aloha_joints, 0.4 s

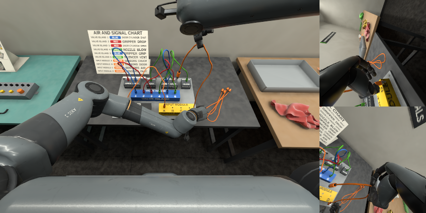R joints 115 66 -95 124 79 -95 87, 537 -143 463, -9 -33 -94, 96 -27 1, 0, tips 18 36 108, 24 52 110, 6 45 63, -14 43 56. L joints 67 14 -107 89 -5 -47 52, 467 -197 100, 62 6 -78, -16 98 -6, 25, tips 17 -26 124, 25 -67 125, 6 -68 124, -14 -67 121. Torso joints 772. Base. Head 0 57. Camera 120 0 714, 54 0 -84, 0 -100 0
[1.163, 0.251, -1.868, 1.561, -0.091, -0.824, 0.906, 0.26, 0.017, -0.026, 0.124, 0.025, -0.067, 0.125, 0.006, -0.068, 0.124, -0.014, -0.067, 0.121, 2.012, 1.145, -1.663, 2.160, 1.370, -1.652, 1.518, 0.00, 0.018, 0.036, 0.108, 0.024, 0.052, 0.110, 0.006, 0.045, 0.063, -0.014, 0.043, 0.056, 0.772, 0.000, 0.000, 0.000, -0.001, 0.999]

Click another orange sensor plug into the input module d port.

[1.163, 0.251, -1.868, 1.561, -0.091, -0.824, 0.906, 0.26, 0.017, -0.026, 0.124, 0.025, -0.068, 0.125, 0.006, -0.068, 0.124, -0.015, -0.067, 0.121, 2.012, 1.146, -1.662, 2.159, 1.370, -1.652, 1.518, 0.00, 0.018, 0.043, 0.105, 0.023, 0.045, 0.106, 0.006, 0.045, 0.064, -0.013, 0.043, 0.056, 0.772, 0.000, 0.000, 0.000, 0.000, 0.999]
